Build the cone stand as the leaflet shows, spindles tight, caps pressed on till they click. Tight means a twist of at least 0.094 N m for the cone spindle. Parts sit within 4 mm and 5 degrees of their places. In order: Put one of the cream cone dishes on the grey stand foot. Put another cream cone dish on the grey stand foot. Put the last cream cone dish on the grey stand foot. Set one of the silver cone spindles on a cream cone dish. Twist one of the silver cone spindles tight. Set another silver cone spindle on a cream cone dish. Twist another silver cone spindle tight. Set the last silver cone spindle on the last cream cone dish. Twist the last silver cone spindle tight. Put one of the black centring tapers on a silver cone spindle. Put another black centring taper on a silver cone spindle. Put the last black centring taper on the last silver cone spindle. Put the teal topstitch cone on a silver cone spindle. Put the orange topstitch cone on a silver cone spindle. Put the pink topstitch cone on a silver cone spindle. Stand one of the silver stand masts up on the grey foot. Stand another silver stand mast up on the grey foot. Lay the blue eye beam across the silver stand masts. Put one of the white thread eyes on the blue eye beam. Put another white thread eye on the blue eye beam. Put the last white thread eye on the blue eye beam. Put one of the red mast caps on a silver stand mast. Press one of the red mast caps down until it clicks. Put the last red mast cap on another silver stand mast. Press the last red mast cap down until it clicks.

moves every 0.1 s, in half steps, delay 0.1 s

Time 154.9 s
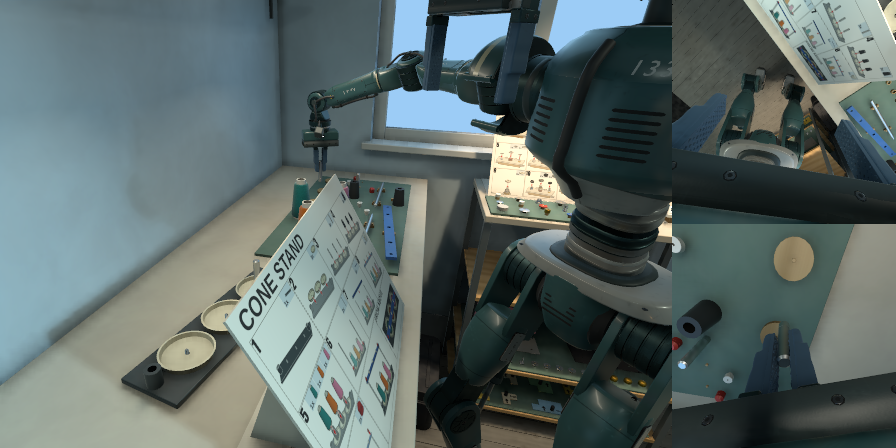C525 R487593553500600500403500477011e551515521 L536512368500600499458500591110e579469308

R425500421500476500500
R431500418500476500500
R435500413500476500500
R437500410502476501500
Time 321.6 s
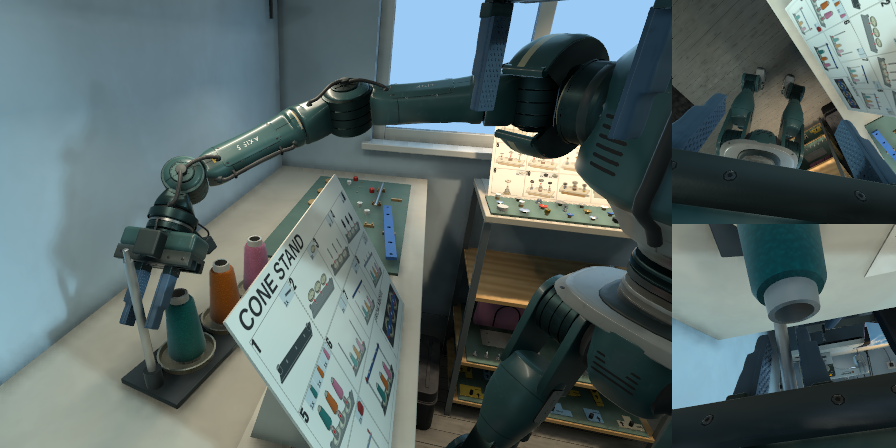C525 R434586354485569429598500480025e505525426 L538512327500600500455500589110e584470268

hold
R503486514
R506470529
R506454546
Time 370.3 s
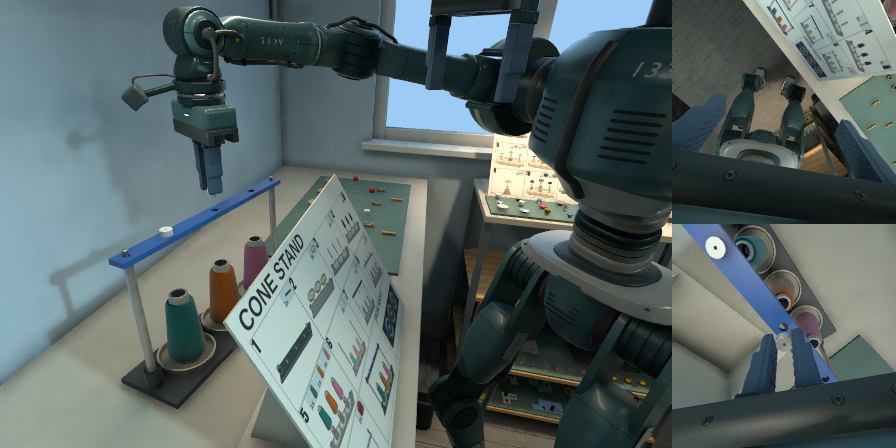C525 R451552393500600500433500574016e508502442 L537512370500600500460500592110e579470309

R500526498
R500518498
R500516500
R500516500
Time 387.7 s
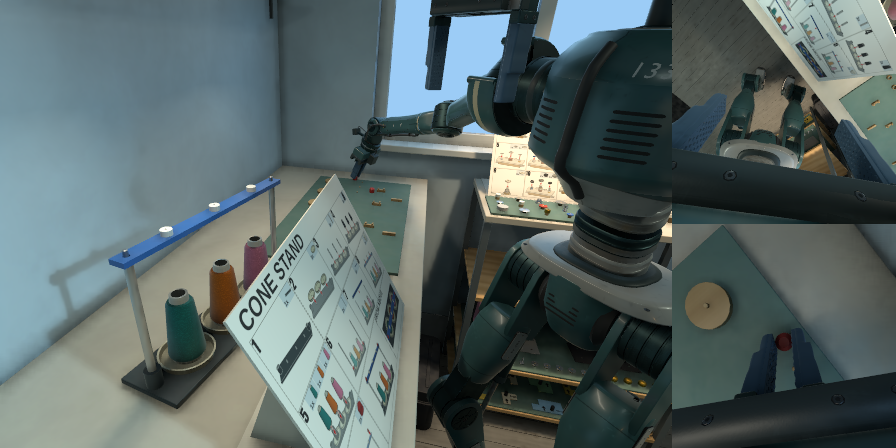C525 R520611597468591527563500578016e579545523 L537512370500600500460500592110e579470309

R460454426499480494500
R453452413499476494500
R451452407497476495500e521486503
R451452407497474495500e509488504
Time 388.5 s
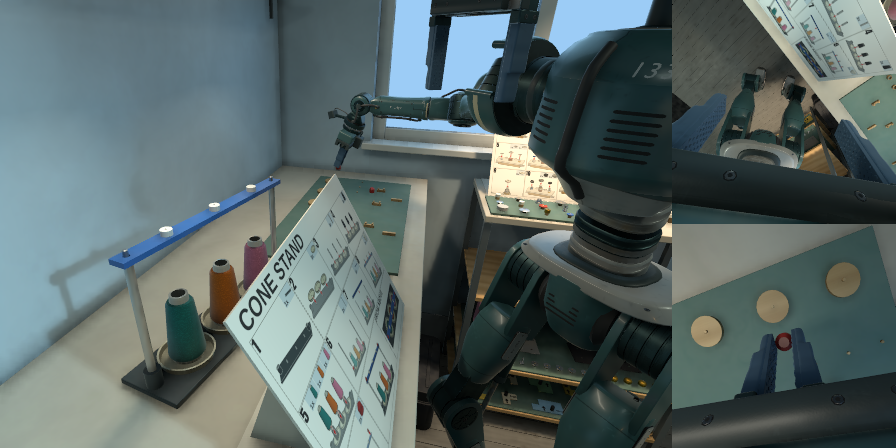C525 R503591561468594514534497594016e590538525 L537512370500600500460500592110e579470309

R456456402497472497500
R458458401497474497500
R460456399497474497500
R462458398498472499500e470488504
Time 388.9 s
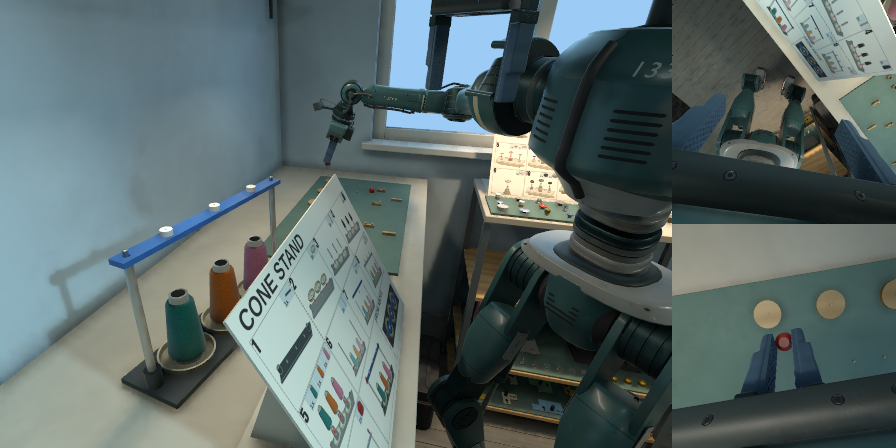C525 R494581540469595506515498599016e586535526 L537512370500600500460500592110e579470309

R464460400498472499500e463492501
R463460398496472499500e459490500
R465460397496474499500
R467462395496472501500
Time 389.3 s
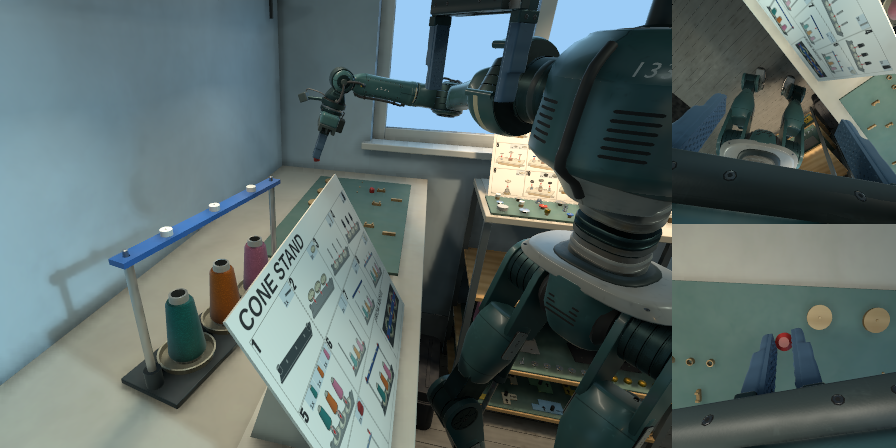C525 R486572519469595498494500600016e578532526 L537512370500600500460500592110e579470309

R469464396498472500500
R469464396498472500500
R471464394496472501500e442478490
R473466393497472503500
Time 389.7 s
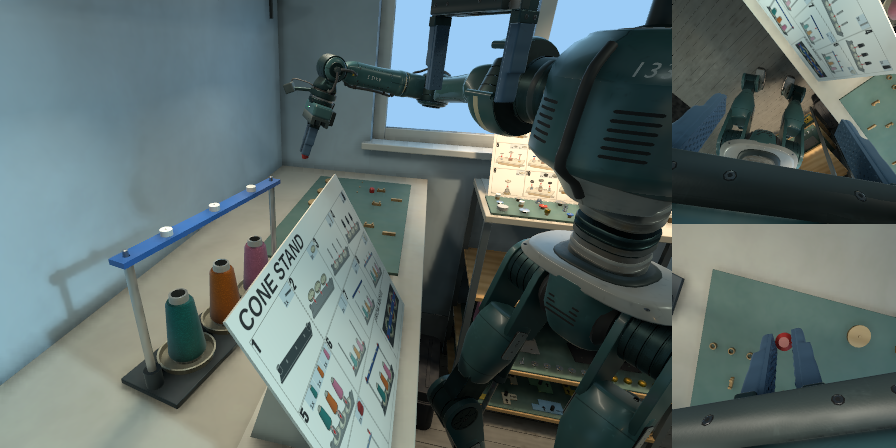C525 R480564496470595491473501596016e567526526 L537512370500600500460500592110e579470309

R475468393497472503500
R477470392497472503500
R478470392497472503500
R480470390495472505500
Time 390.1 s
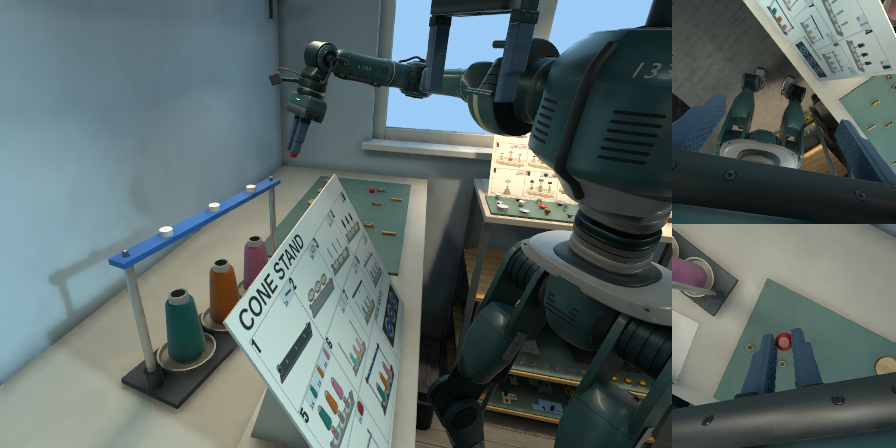C525 R475557473471594483454502589016e555519523 L537512370500600500460500592110e579470309

R480470390495472505500
R482472389495472505500
R484474389498474507500
R487476392498474507500e445456454
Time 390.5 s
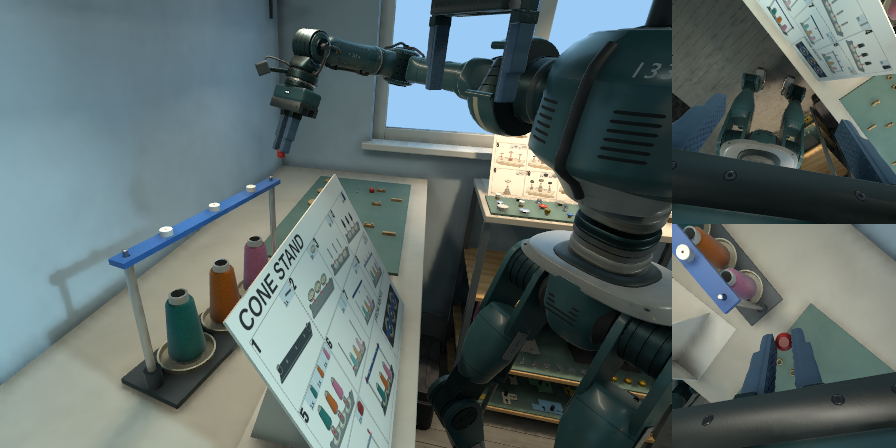C525 R471551450472592475437502578016e542511516 L537512370500600499460500592110e579470309

R487478400496476507500
R490492428497482505500
R495508456499488502500
R497510482
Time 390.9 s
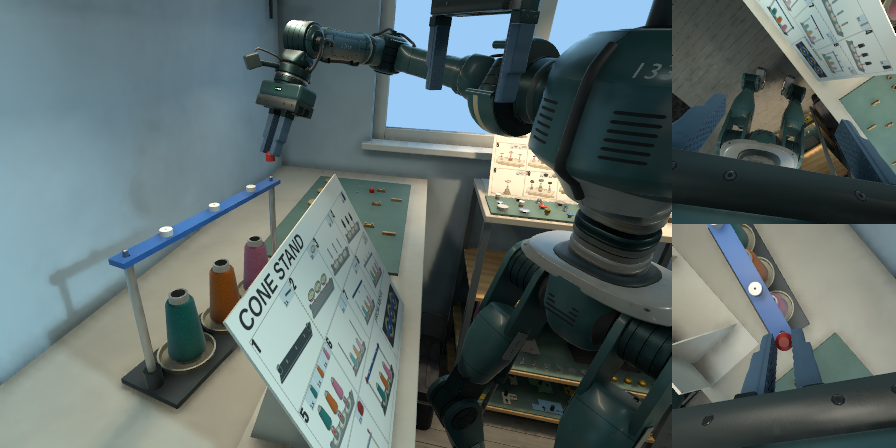C525 R469548431472591469426500567016e531504507 L537512370500600500460500592110e579470309

hold
hold
hold
R500512502498500500500
R502526501498500499500
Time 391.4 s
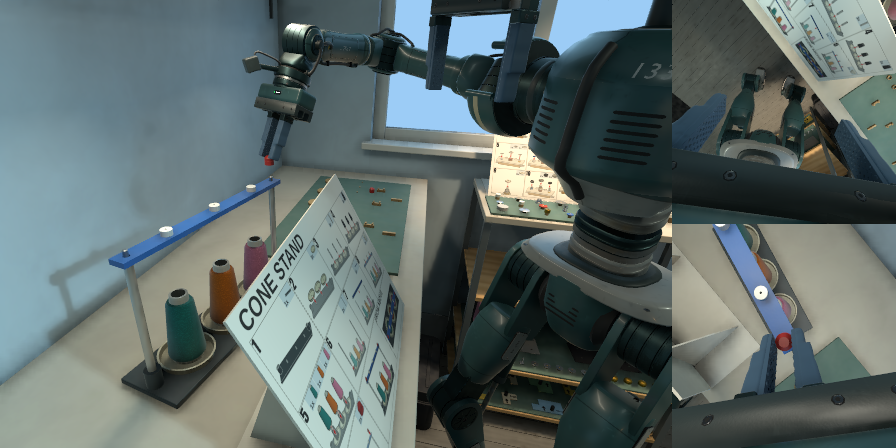C525 R469549430472591468425500566016e530504506 L537512370500600500460500592110e579470309

R503526503498500499500
R502518501
R502514500
R500514500
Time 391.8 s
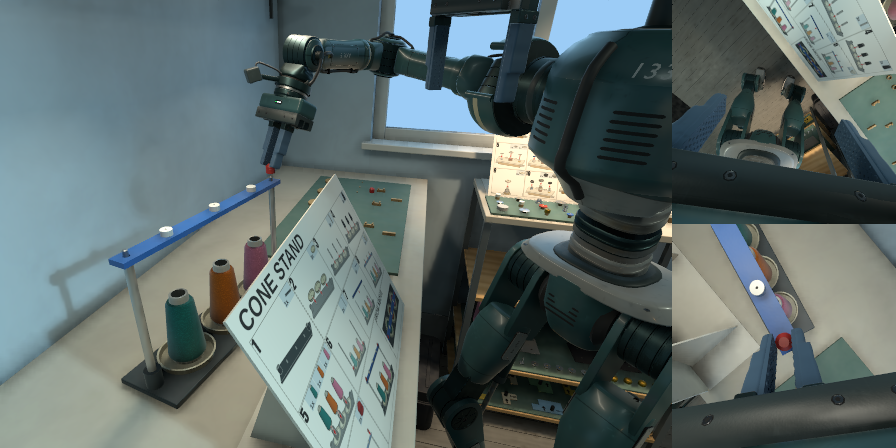C525 R469554430473590467425501566016e531506507 L537512370500600500460500592110e579470309

R498514500
R500514500
hold
R500502500
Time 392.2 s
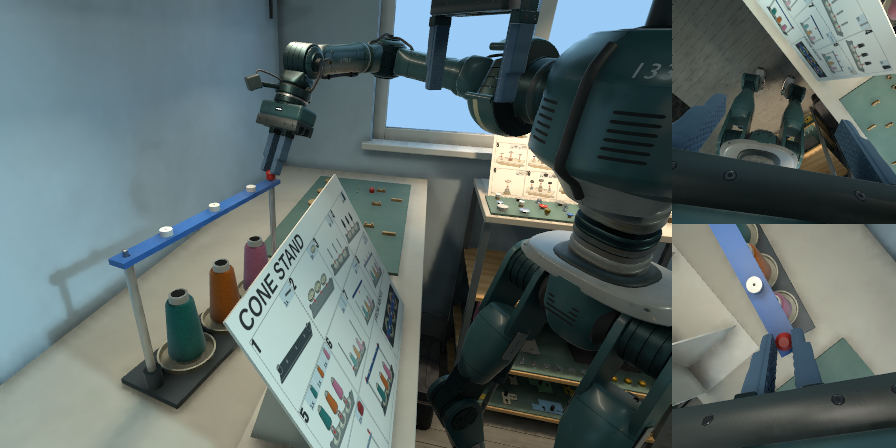C525 R469556430473590467425501566016e531506507 L537512370500600500460500592110e579470309

hold
hold
R500500500500500500512
hold
hold
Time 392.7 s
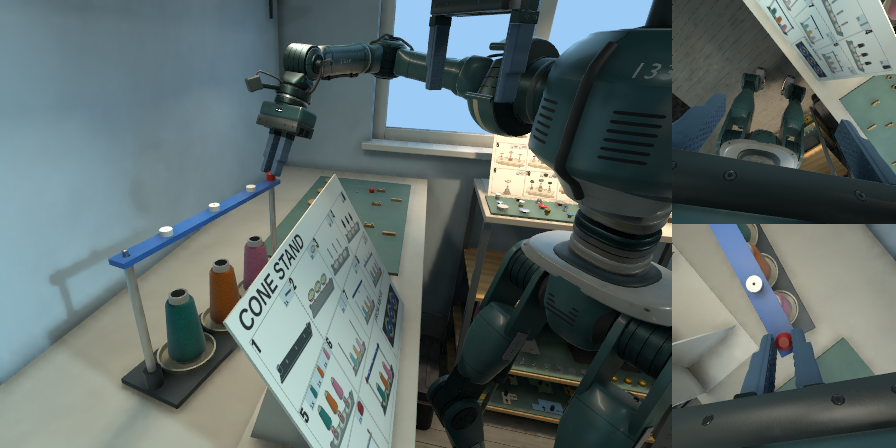C525 R469557430473590467425501566021e531506507 L537512370500600500460500592110e579470309

hold
R500500500502500500500
R500500500505500495500
R500498500510500491500
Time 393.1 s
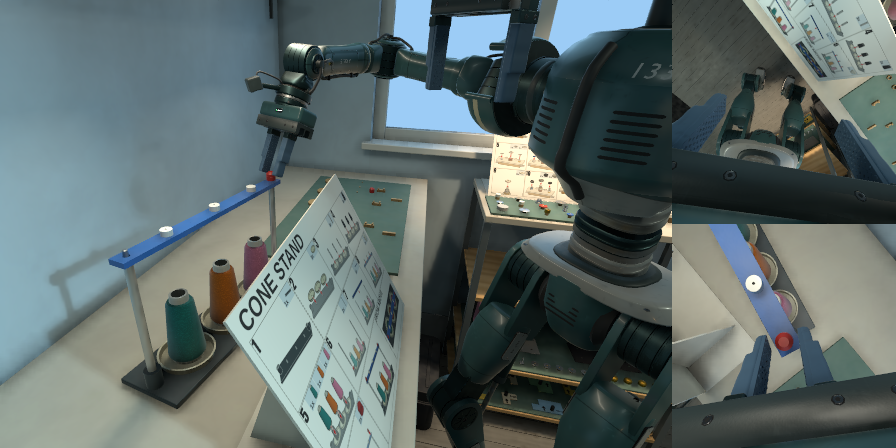C525 R469557430473591468425501566028e531506507 L537512370500600500460500592110e579470309

R500496500514500490500
R500496500514500488500
R500496500514500488500
R500496500514500488500
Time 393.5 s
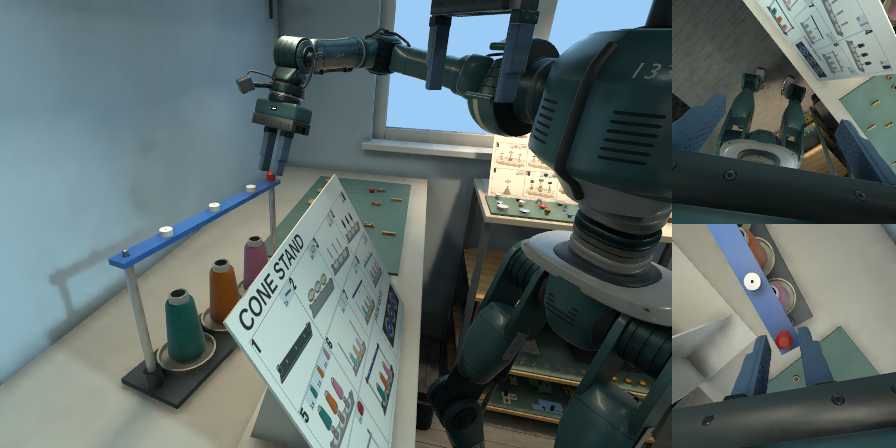C525 R469556430480595475425501566028e527504502 L537512370500600500460500592110e579470309

R500496500514500488500
R500496500514500488500
R500498500515500488500
R500498502515500488500
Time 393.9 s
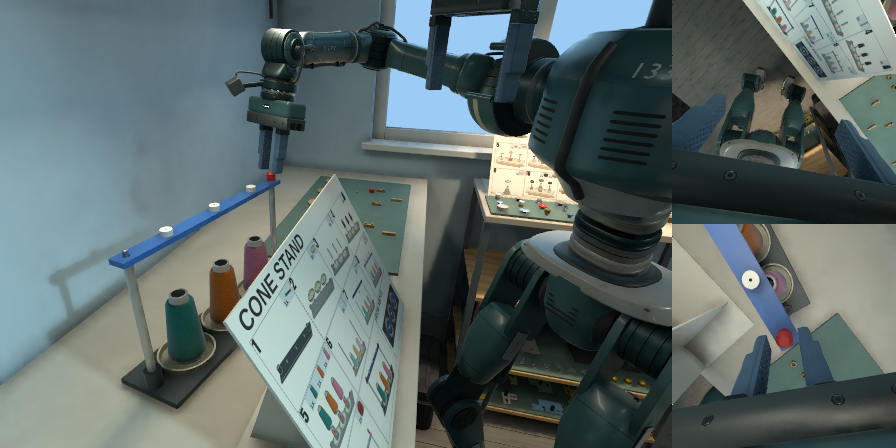C525 R469555430489598486425501566028e523501496 L537512370500600500460500592110e579470309

R500496500514500488500
R500494500514500490500
R500496500512500491500
R502496500510500491500
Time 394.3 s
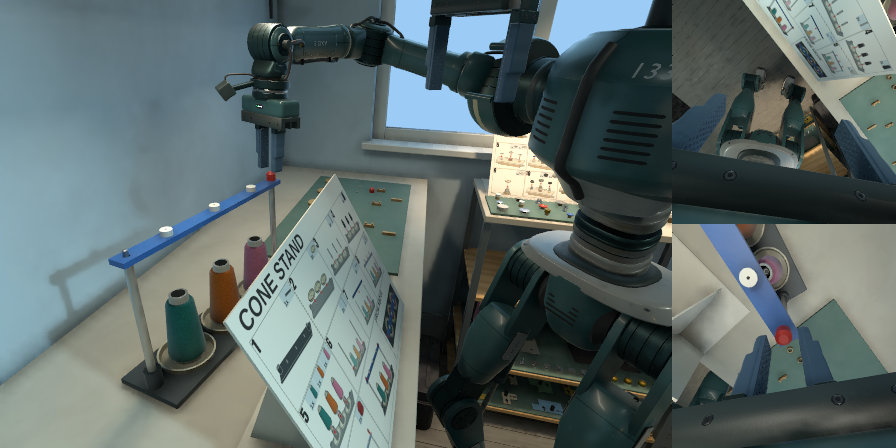C525 R469554430497600497425500566028e519498490 L537512370500600500460500592110e579470309

hold
hold
R500500502500500500472
hold
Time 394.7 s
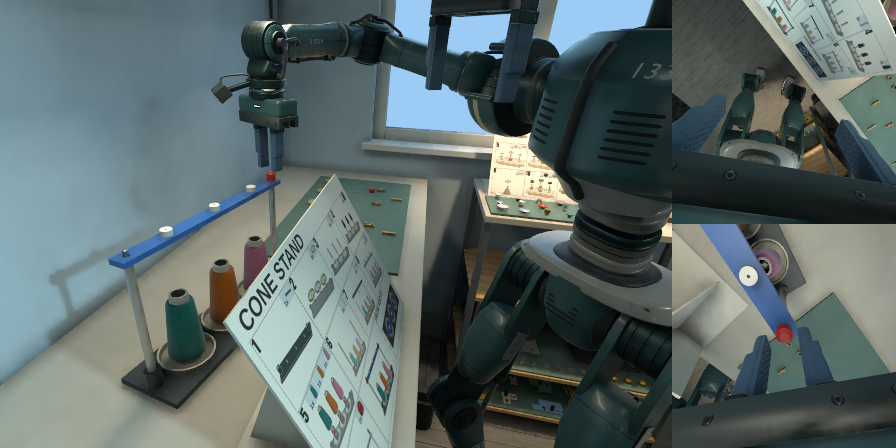C525 R469554430500600500425500566028e518498487 L537512370500600500460500592110e579470309

hold
hold
hold
hold
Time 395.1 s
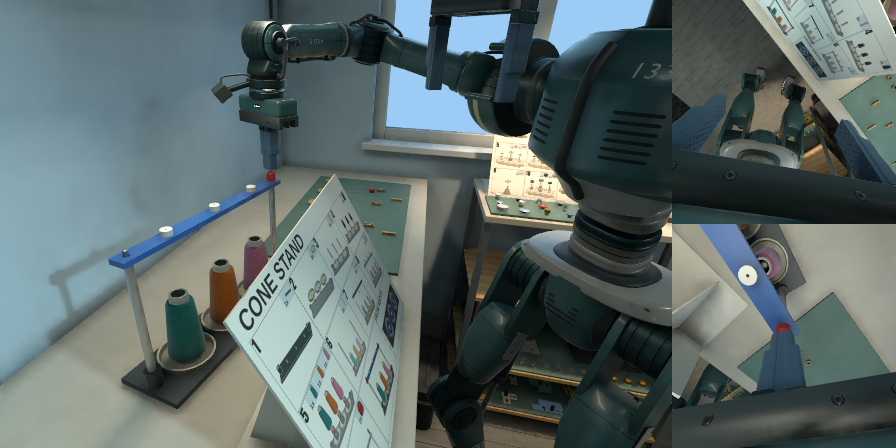C525 R469554431500600500425500566000e518498487 L537512370500600500460500592110e579470309

hold
R500506500
R500516500
R500522500
R500524500e500500500
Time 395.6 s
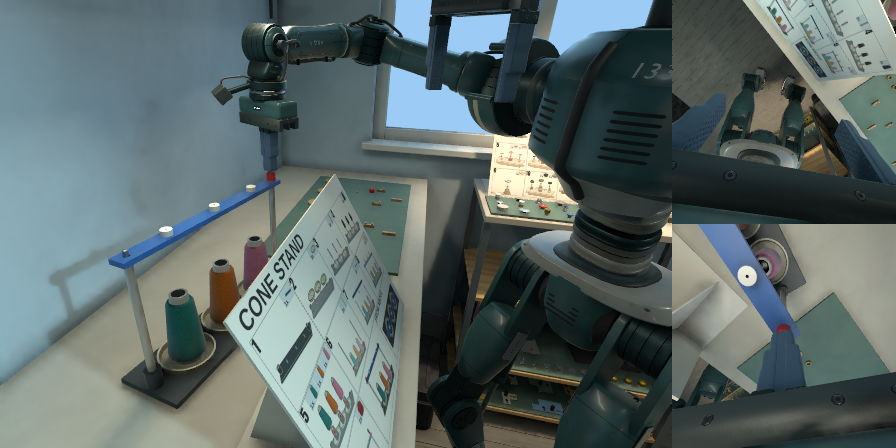C525 R469555431500600500425500566000e518498487 L537512370500600500460500592110e579470309

R500526502
hold
R499516504
R499506504
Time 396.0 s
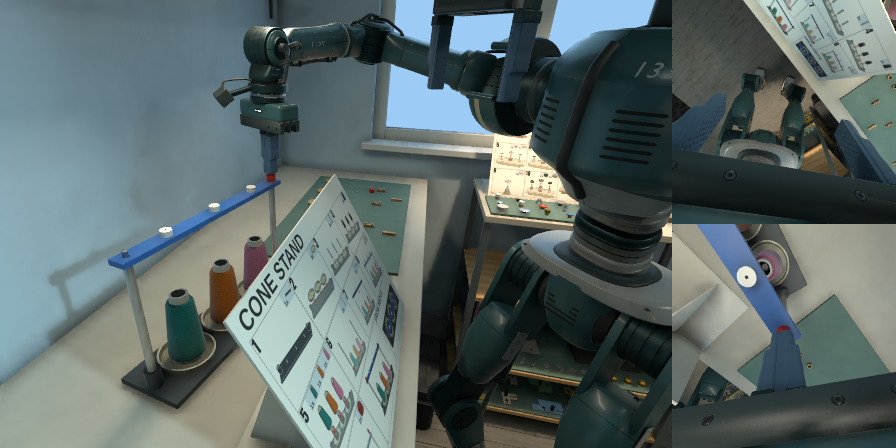C525 R469556430499600499425500566000e518497487 L537511370499600500460500592110e579470309

R499498502
R500490500502500500528
R500486500
hold
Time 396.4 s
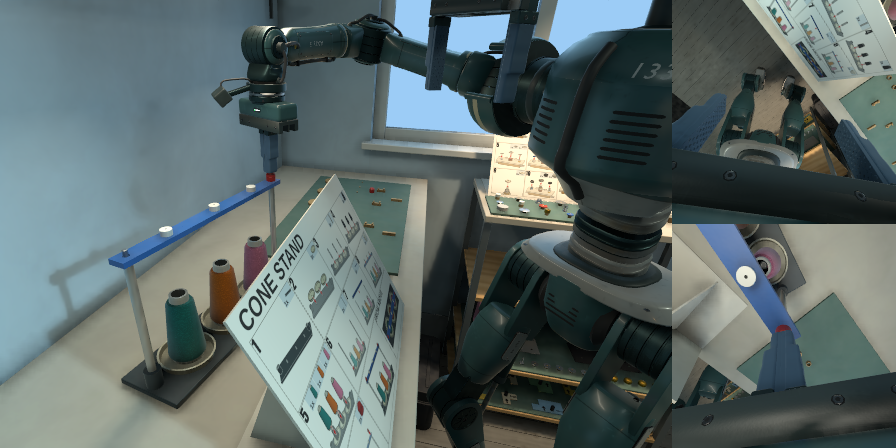C525 R469555431500600500425500566000e518497487 L537512370500600500460500592110e579470309

hold
hold
hold
hold
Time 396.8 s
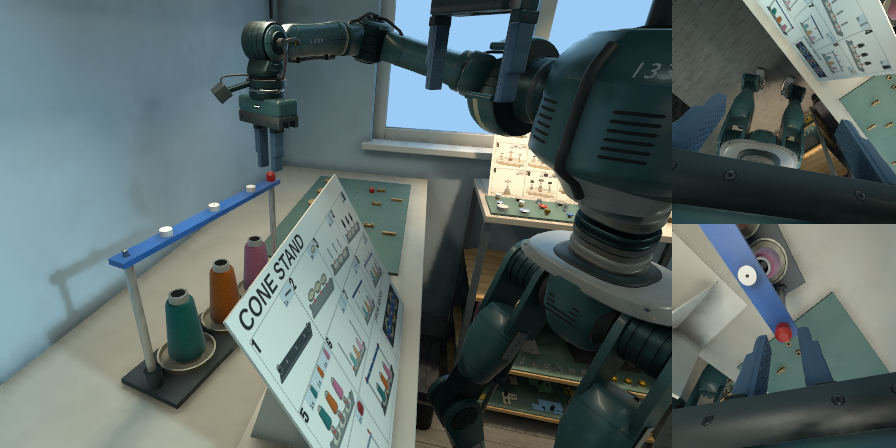C525 R469554431500600500425500566028e518497487 L537512370500600500460500592110e579470309

R500510500
R500524500500500500472
R500526500
hold
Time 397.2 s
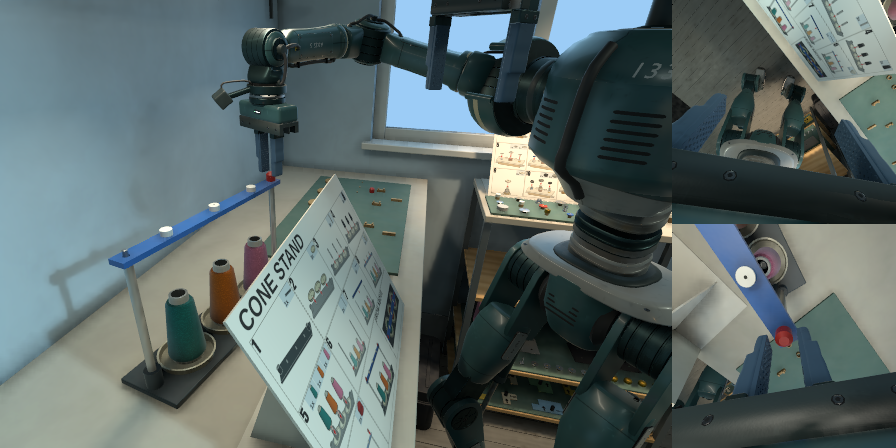C525 R469557431500600500425500566022e517498487 L537512370500600500460500592110e579470309

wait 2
R500500500
R500496500
R500494500
hold
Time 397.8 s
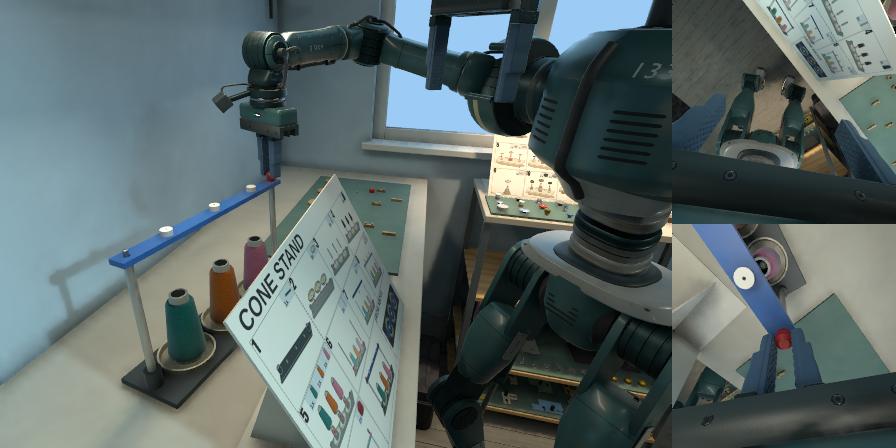C525 R469558431500600500425500566016e517498487 L537512370500600500460500592110e579470309

R500496500
hold
hold
R500500500
R500504500498500500512
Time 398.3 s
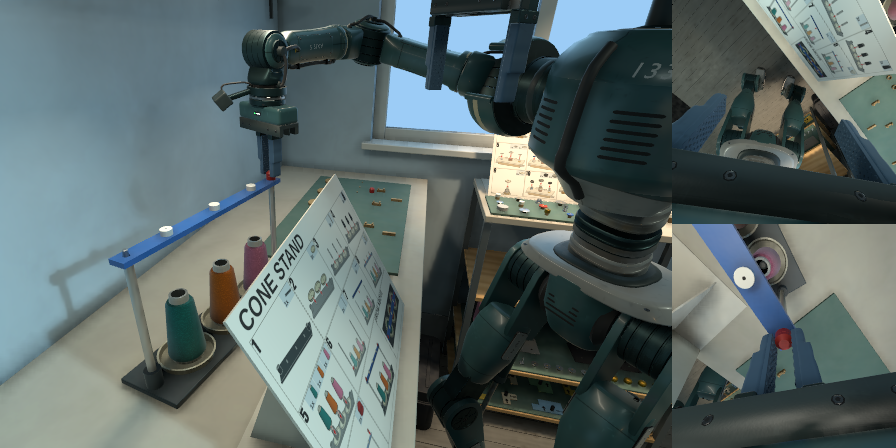C525 R469557431500600500425500566016e517498487 L537512370500600500460500592110e579470309

R500506500
R500504500500500500500
hold
hold
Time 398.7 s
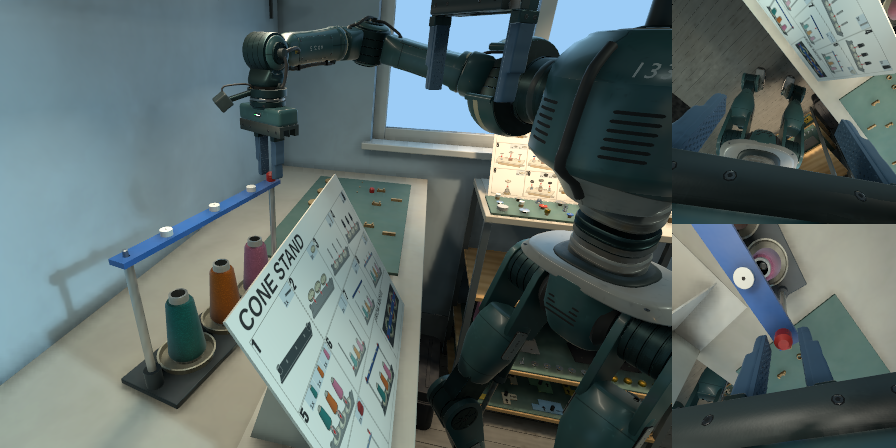C525 R469558431500600500425500566028e518498487 L537512370500600500460500592110e579470309

hold
R504480509500502500506
R512466524
R526478553500506500500
R538502583500512500500
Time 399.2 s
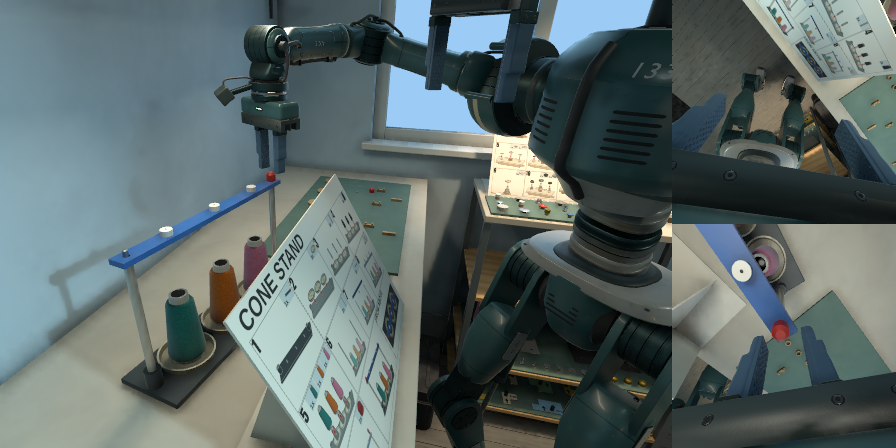C525 R470554433500600500425500567034e519498489 L537512370500600500460500592110e579470309

R544516600500514500500
R547522602500514500500
R549522601502514500500
R549524601501512498500
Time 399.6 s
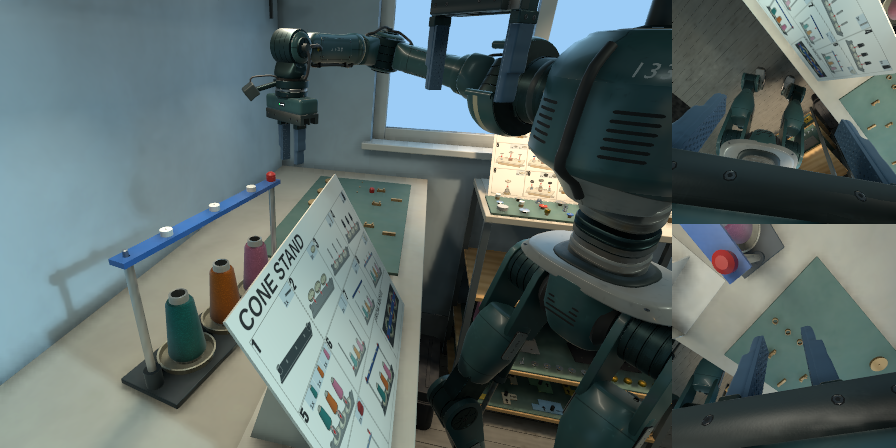C525 R479556452499600499432500573034e531504506 L537512370500600500460500592110e579470309

R546526600500512498500
R547528602500514500500
R548528599502514500500
R548530599502514500500e583558532
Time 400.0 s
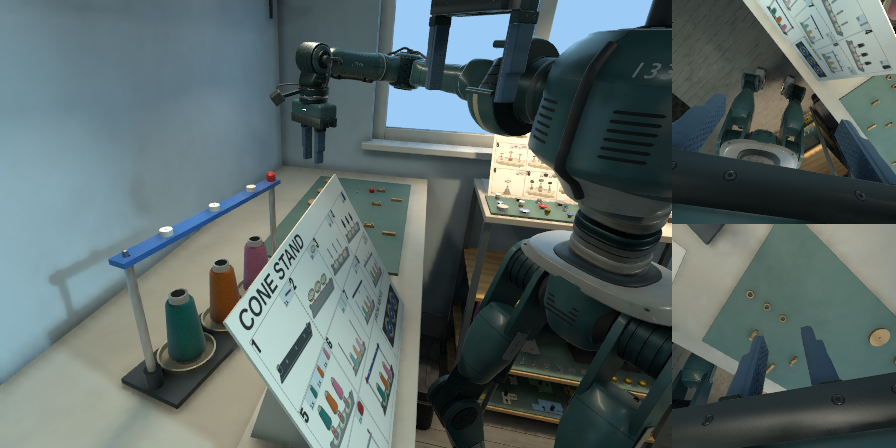C525 R489562473500600499439500579034e548516520 L537512370500600500460500592110e579470309

R548532599501512498500e583560524
R548534599501512498500
R546534598502512500500e584534514
R546536598502512500500
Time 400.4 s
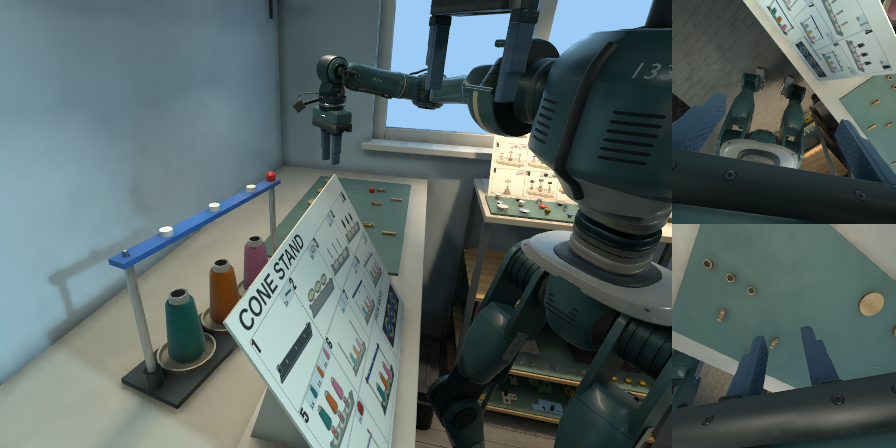C525 R498568492500600500446500584034e566528525 L537512370500600500460500592110e579470309

R546536598502512500500
R545538596500514500500
R545538594500514500500e563522496
R547542595501512498500e554518494
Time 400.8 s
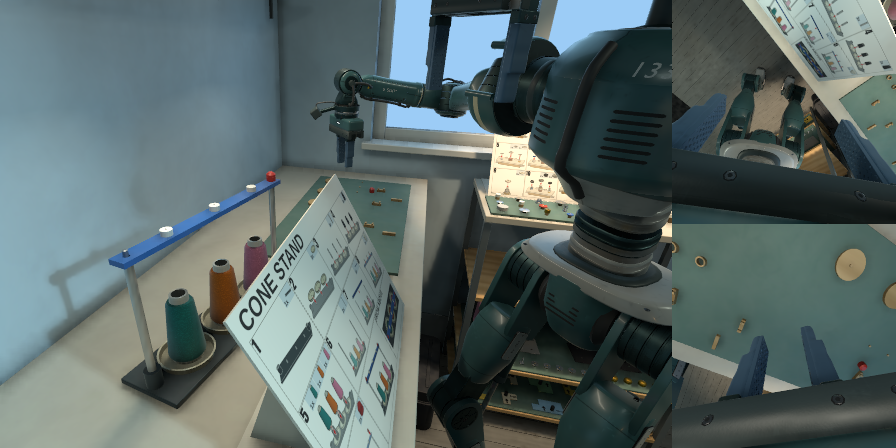C525 R509577515500600500455500590034e583533526 L537512370500600500460500592110e579470309

R547542593502512500500e546516492
R545544594502512500500e542510493
R545544594500512500500e530510494
R545546594500512500500e523508494
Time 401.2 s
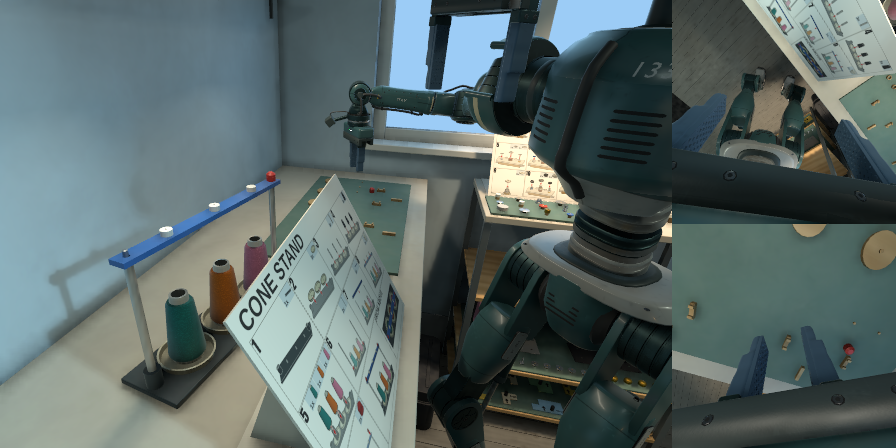C525 R518585533500600500463500593034e593536525 L537512370500600500460500592110e579470309

R544548592500512500500e515510494
R544548590502512500500e505508497
R543548588502512500500e498508499
R539544579502510500500e490506501
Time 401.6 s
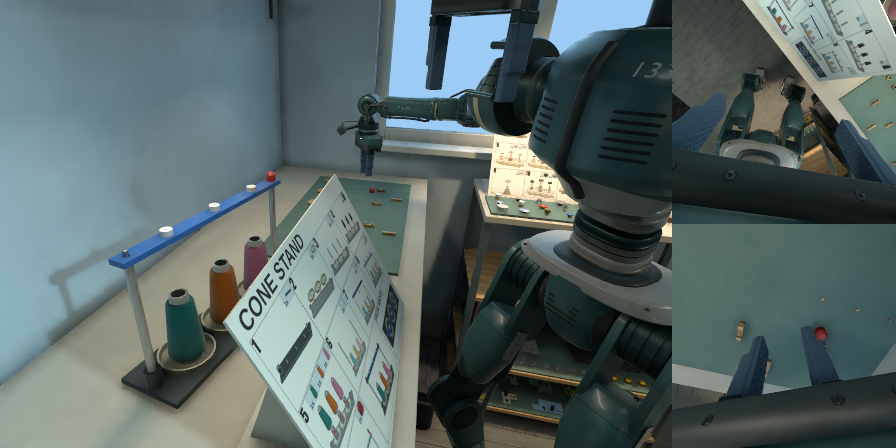C525 R528597556500600499473501596034e596538524 L537512370499600500460500592110e579470309

R527542555500506500500e487508499
R512536530e489508499
R503520512e494506500
R501506504502502500500
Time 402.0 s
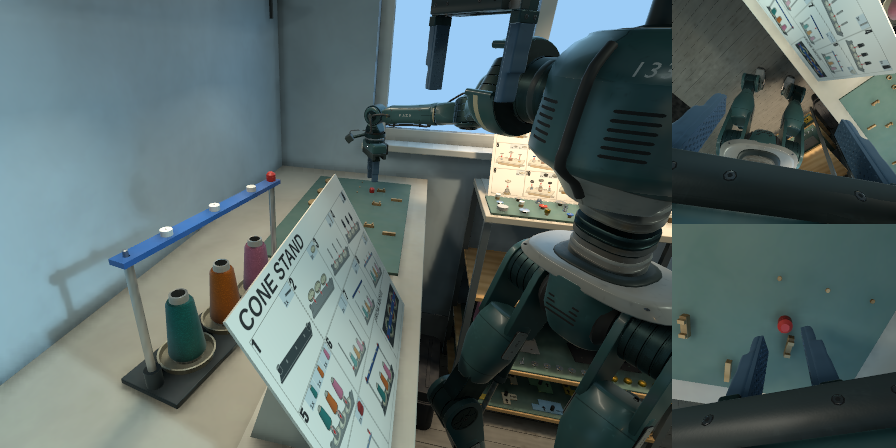C525 R534606568500600499477501597034e594540524 L537512370500600500460500592110e579470309

hold
hold
R499518496
R499536494
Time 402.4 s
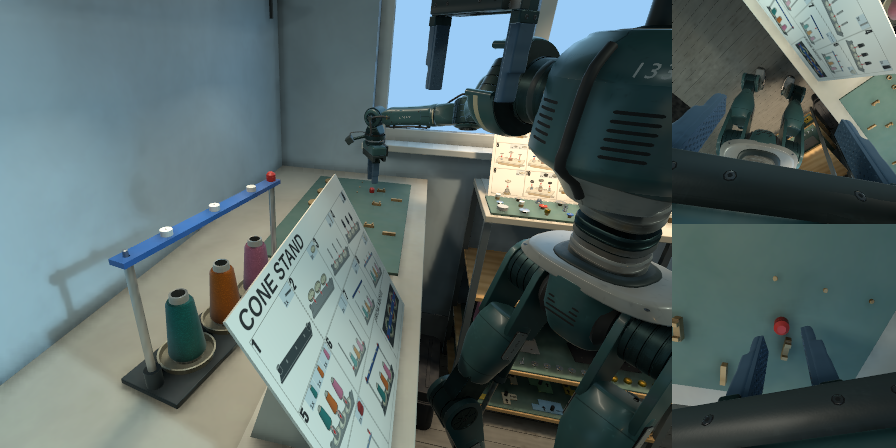C525 R534607568500600500478500598034e593540524 L537512370500600500460500592110e579470309

R499540496
R500534498
R500518500
R500506500
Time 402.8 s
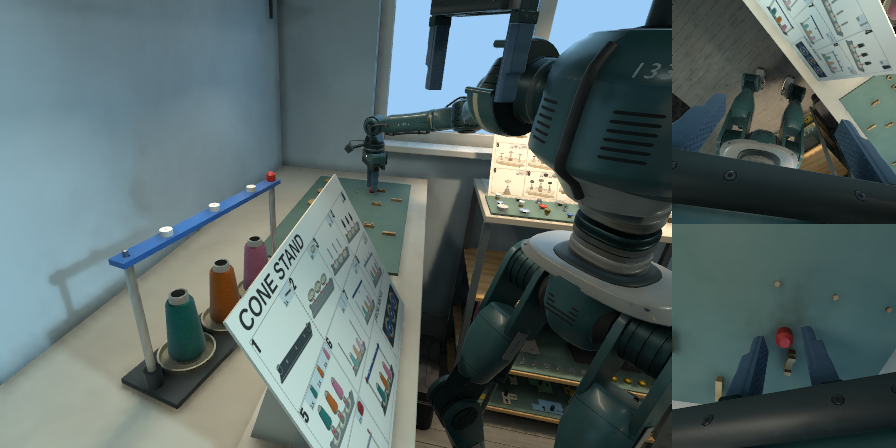C525 R534614568500600500478500598034e592542523 L537512370500600500460500592110e579470309

hold
R500500500500500500466
hold
hold
hold
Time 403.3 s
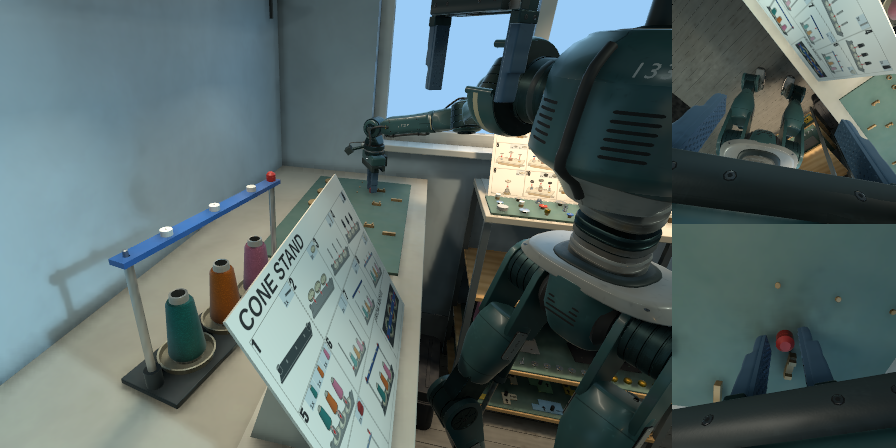C525 R534615567500600500478500598024e592542523 L537512370500600500460500592110e579470309

hold
hold
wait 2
R494482491500498500500
R482464480e508494500
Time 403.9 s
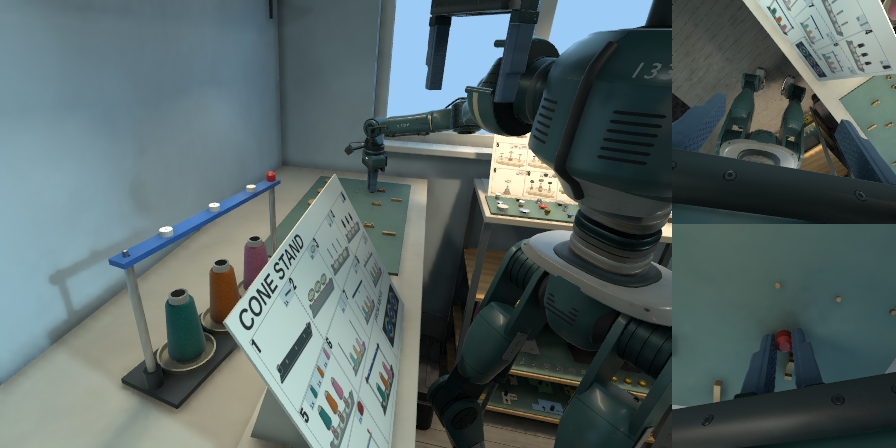C525 R534615567500600500478500598017e592542523 L537512370500600500460500592110e579470309

R467454459500496500500e504494501
R452452440500494500500e499490502
R443450430500494500500e489484507
R442448426500494500500e483488506
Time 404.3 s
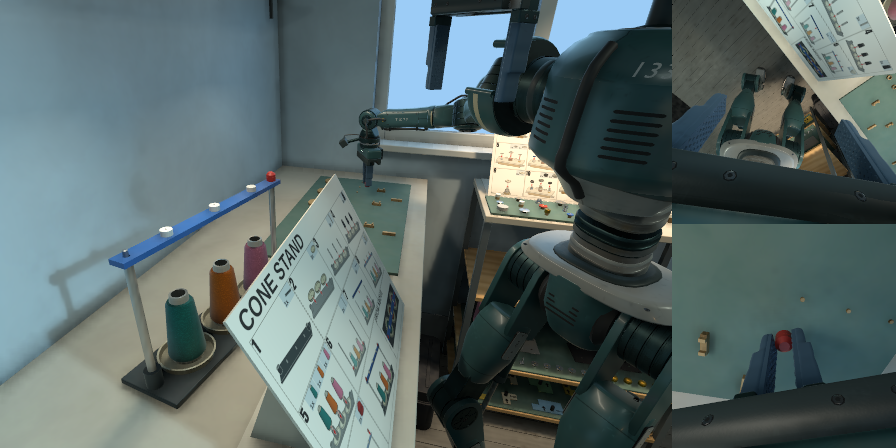C525 R529607561500600500476500597017e593541524 L537512370500600500460500592110e579470309

R441448424498494500500e477488506
R439450425498494500500e469488506
R439452425498492500500e460486506
R439452425500492500500e456484505
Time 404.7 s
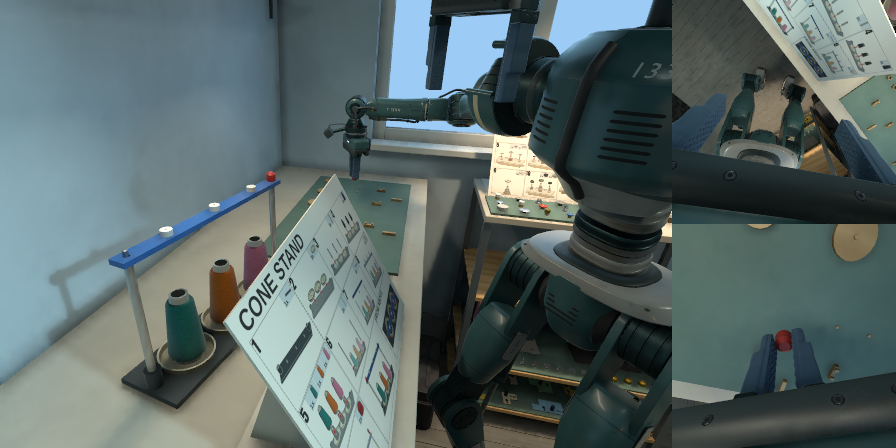C525 R515595543500600500471500596017e588538525 L537512370500600500460500592110e579470309

R439454425500494500500e447484503
R439454423500494500500e445480502
R439454423498492500500e440472501
R439456425498492500500e437470497
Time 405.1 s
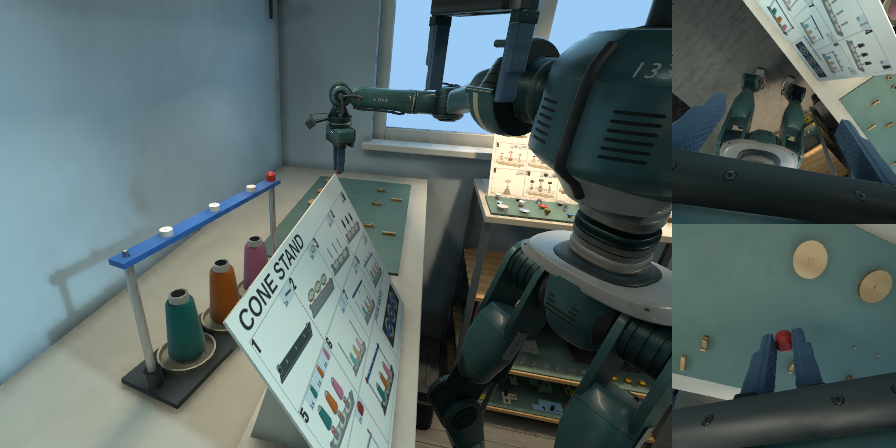C525 R502585527500600500466500594017e577534526 L537512370500600500460500592110e579470309

R439458423500494500500e434468494
R438458421500494502500
R438460421498492500500
R438460421498492500500
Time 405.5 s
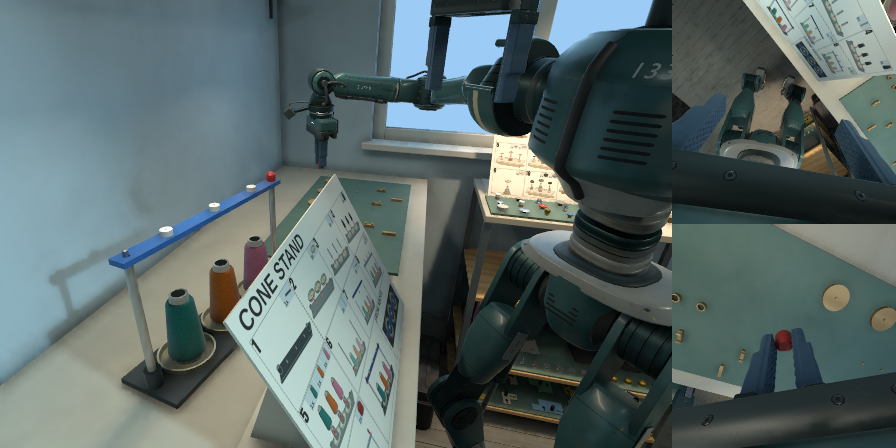C525 R491576513500600501462500592017e563527525 L537512370500600499460500592110e579470309

R438462421500492500500
R438464421500492500500
R436464419499492502500
R436464419499494502500e432442451
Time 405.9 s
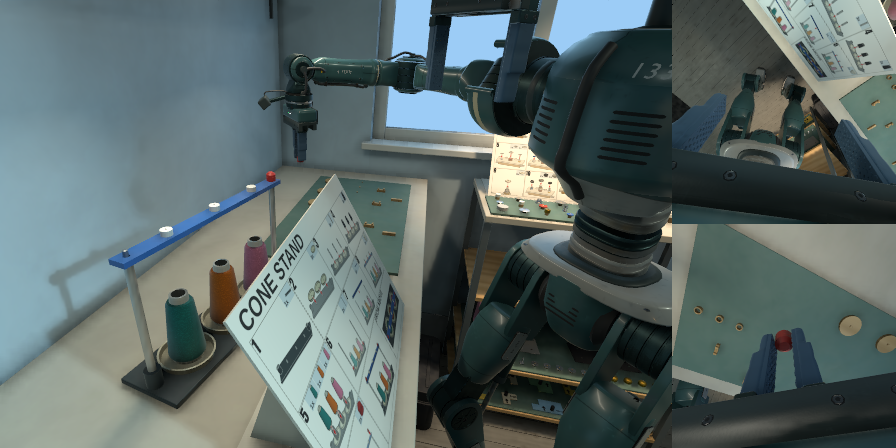C525 R478568496501600500456500590017e546515519 L537512370500600500460500592110e579470309

R436466419500494500500e429444442
R436464419500492500500e432452435
R438472419500492500500e436464430
R436470419499492502500e437470423
